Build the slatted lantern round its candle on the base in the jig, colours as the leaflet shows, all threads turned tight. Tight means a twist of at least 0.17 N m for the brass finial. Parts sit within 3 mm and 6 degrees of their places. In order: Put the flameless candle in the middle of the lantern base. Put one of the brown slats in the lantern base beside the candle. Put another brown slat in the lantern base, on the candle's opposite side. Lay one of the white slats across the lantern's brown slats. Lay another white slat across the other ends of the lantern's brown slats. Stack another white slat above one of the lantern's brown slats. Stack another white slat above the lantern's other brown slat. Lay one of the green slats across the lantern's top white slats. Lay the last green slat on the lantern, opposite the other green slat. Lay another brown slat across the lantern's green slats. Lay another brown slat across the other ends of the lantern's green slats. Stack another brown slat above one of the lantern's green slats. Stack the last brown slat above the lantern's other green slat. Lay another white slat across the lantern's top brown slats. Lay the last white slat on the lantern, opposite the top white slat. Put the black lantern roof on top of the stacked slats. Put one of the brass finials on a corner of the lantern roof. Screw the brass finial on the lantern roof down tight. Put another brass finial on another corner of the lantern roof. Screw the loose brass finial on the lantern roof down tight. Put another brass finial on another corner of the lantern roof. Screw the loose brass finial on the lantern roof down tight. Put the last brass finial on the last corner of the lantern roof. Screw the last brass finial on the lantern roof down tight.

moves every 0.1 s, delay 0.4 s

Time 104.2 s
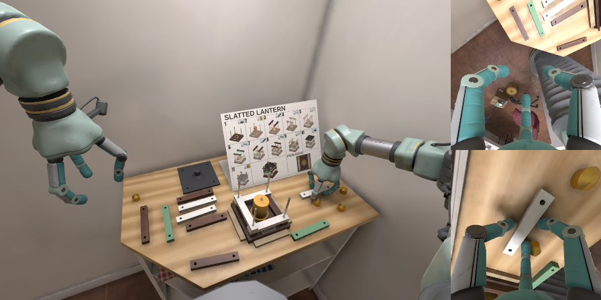C537 R586645379500600500532500405045t500470647i526515647m474515647e614563318 L434571322500600500593500536064t500540647i535480647m466480647e383521274

Rt500512500i490494500m510494500
Rt500504500i497498499m503499499
Rt500504498i494496497m506496497
Rt500505497i494495496m506495496
Ri494495498
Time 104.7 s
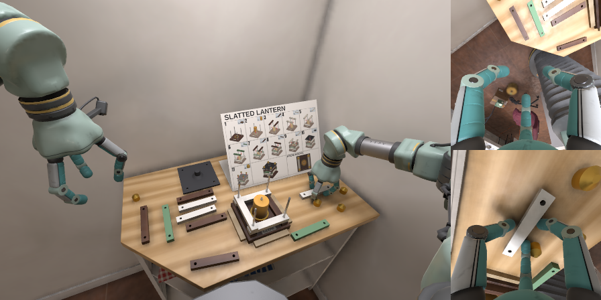C537 R586645379500600500532500405037t500473647i523514647m477513647e614563318 L434571322500600500593500536064t500540647i535480647m466480647e383521274

R499492499500501500500t500506498i497496499m504496499
R497480498500502500500m502497499
R492471496500510500500t500505498i496497498m504497498
R485469493500523500500
